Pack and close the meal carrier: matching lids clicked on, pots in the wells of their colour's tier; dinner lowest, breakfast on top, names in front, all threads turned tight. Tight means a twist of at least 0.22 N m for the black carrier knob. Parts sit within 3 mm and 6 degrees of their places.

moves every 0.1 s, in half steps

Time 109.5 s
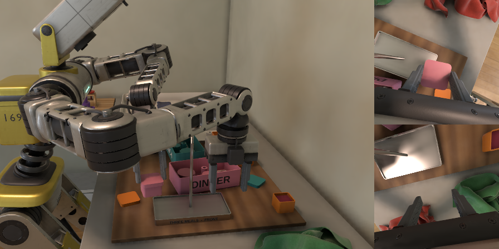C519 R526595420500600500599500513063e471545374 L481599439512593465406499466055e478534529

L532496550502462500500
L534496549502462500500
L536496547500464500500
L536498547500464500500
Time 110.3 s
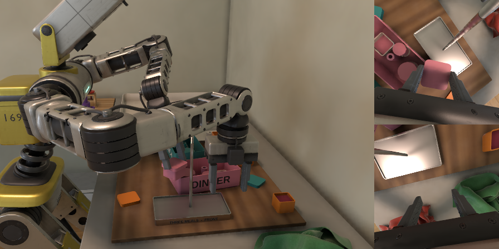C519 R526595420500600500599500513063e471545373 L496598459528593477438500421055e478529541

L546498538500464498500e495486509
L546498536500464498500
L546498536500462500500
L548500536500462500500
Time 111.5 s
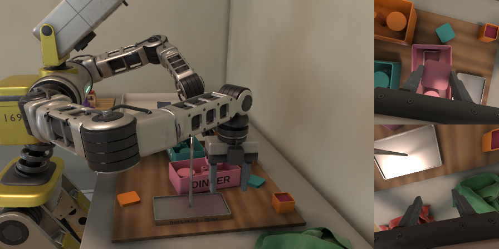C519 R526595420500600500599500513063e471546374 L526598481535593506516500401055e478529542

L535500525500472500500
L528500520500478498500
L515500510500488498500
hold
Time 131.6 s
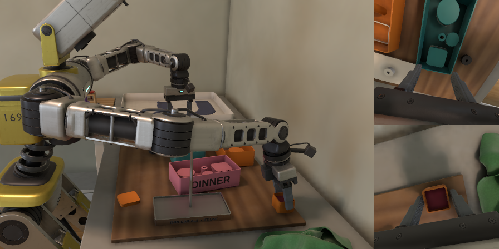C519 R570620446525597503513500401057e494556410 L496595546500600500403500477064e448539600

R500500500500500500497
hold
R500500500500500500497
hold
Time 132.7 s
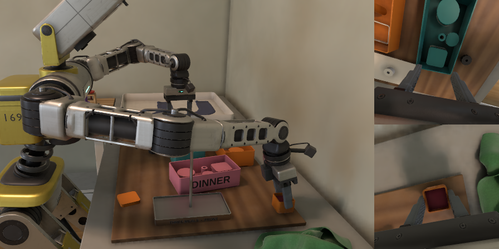C519 R570620446525597503513500401047e494556410 L496595546500600500403500477064e448539600

R478466517
R460462531e495468475 L500500500
R442472543
R431484550
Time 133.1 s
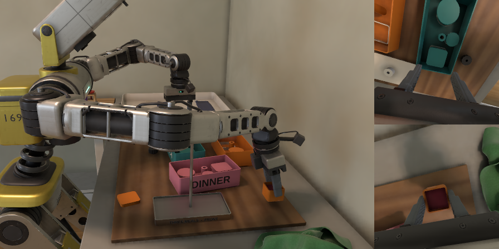C519 R562613453526597503513500401047e492551406 L497596546500600500403500477064e448539600

R431492550
R444498541
R460500529500498500500
R480500516
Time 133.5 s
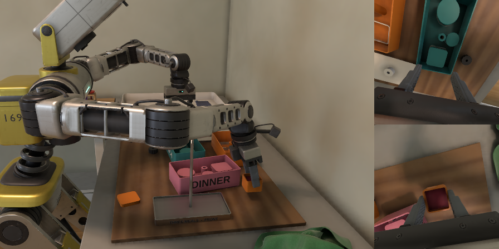C519 R550612461526597503513500401047e492549403 L497595546500600499403500477064e448539600

R493498505
hold
hold
R500518500500500502500
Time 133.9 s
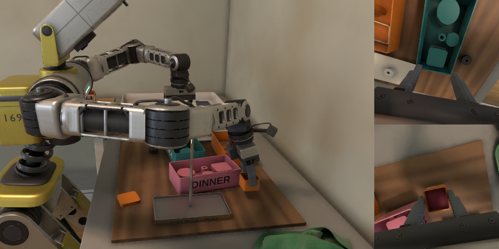C519 R549612462526597503514500401047e491549403 L497595546500600500403500477064e448539600

R502536500
R500540500
R500530500
R500516500
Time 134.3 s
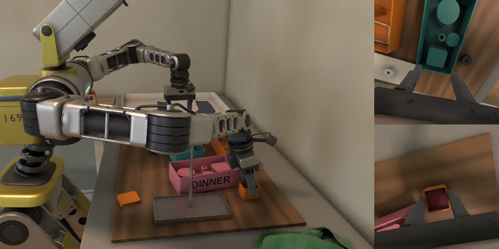C519 R549620462525597503513500401047e492552404 L497595546500600500403500477064e448539600

hold
hold
R500502500
R500504500
R500506500
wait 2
R500506500500500500509
hold
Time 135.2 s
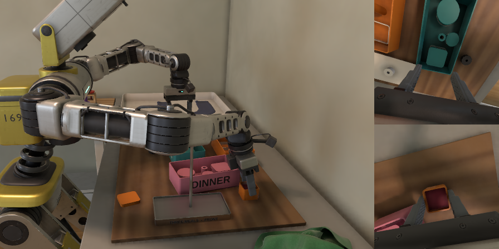C519 R549620462525597503513500401055e492553404 L496595546500600500403500477064e448539600

hold
hold
hold
hold
R500472500 L494484483498508500500
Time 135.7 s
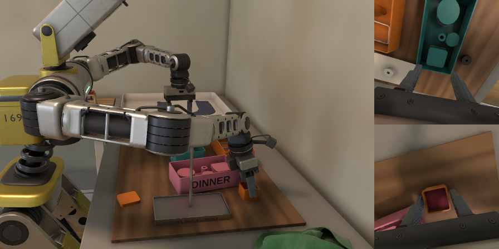C519 R549621462525597503513500401056e492553404 L497595546500600500403500477064e448539600

R500444498 L487472462494516499500
R502422482 L479474441488524498500
R505416462 L473486426484530498500e514492488
R510424437 L470494418482534500500e520494482
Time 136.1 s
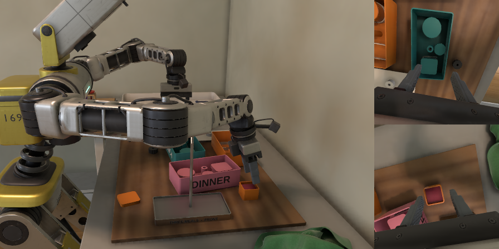C519 R550606458525597503513500401056e490547401 L493591534500600492400500493064e451537597

R513440417 L470496418484534500507
R514450407 L470500420484534502500
R514452407 L470500420481534504500
R514452407 L470500420481534504500
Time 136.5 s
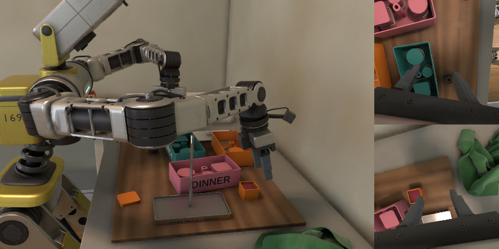C519 R553594439525597504514500401056e485543390 L486590517496598480402500519071e457538592

R514452405 L468498419483534504500
R514454407 L468498419483534506500
R513456413 L468498419483534508500e538508456
R511464427 L468500421485534508500
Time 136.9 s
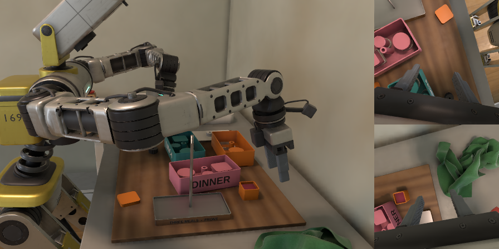C519 R555585422525597504514500401056e479541383 L480590501487595471408500540071e465540584

R507472446 L468500421485534508500
R504486470 L467498423485534510500
L467496423487532510500
L465498423487532510500
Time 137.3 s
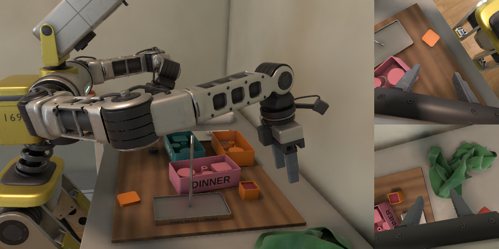C519 R557580412525597504514500401056e478540382 L473590483471590466424499564071e473544571

L465498423486534512500
L467502425488534513500
L467508425490534513500
L467528427490532513500
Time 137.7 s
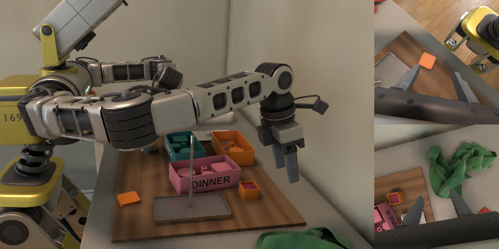C519 R557580412525597503513500401056e478540382 L465590466454583469442499582071e480550554

L468550431490530513500
L476576449493522509500
L486592470497514506500e497550459
L494584487498506504500
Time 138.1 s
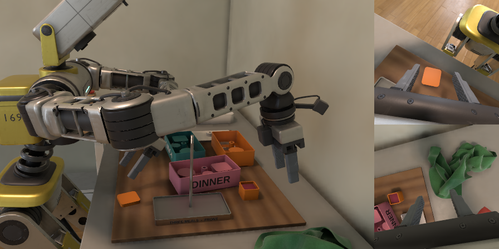C519 R557580412525597503513500401056e478540382 L460605455443578474458499591071e481561541

L499564496
L500536500
L500512500500500498500
hold
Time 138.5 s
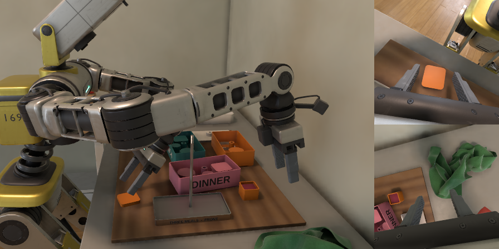C519 R557580413525597503513500401056e478540382 L460614454443577474458500591071e480566540

hold
hold
L500514500
L500526500
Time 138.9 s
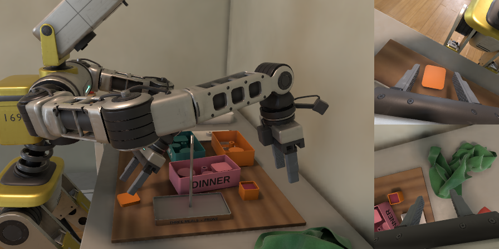C519 R557580413525597503513500401056e478540382 L460615454443578474458500591071e480566540

L500532500
L500530500
L500530500
L500528500
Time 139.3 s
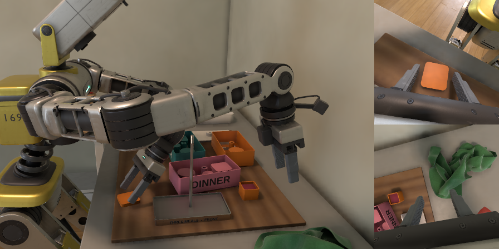C519 R557580413525597503513500401056e478540382 L460621454443578474458500591071e479570539

L500518500
hold
hold
L500500500500500500460
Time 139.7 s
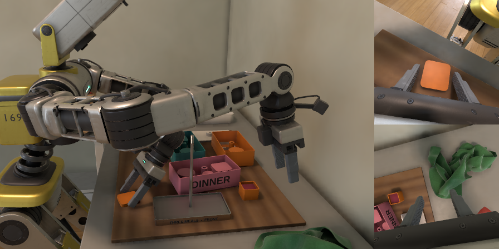C519 R557580413525597503513500401056e478540382 L460624454443578474458500591071e479571539

L500500500500500500460
L500500500500500500460
L500500500500500500490
L500500500500500500490
L500500500500500500490
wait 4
L502472500500498500500
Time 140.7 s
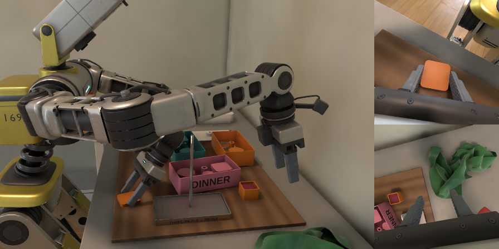C519 R557580413525597503513500401056e478540382 L460624454443578474458500591055e479571539

L504442501500496500500
L514416500500488500500
L522410499500480500500
L533430498500470500500
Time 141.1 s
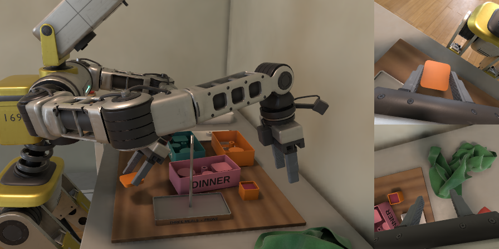C519 R557580413525597503513500401056e478540382 L464606454447578467448500586055e480563542

L537458497500464502500
L541482497500462502500
L543494497500464500500
L541500497500464500500e499484524
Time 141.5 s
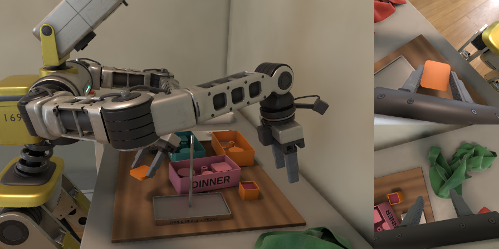C519 R557580413525597503513500401056e478540382 L472602454457578454427500568055e480560549

Re500490502 L543500497500462500500e497484526
L542500499500462500500
L542500499500462500500
L542500499500462500500
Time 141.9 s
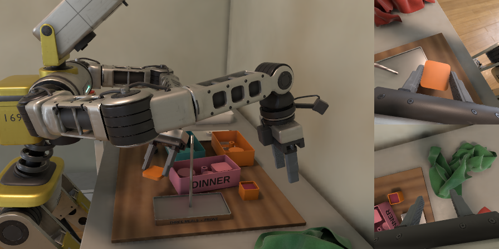C519 R557580413525597503513500401056e478538382 L481602453471578444411499545055e480557554

L542500499500462498500
L542502499500462498500
L542500499500462500500
L544500502500462500500
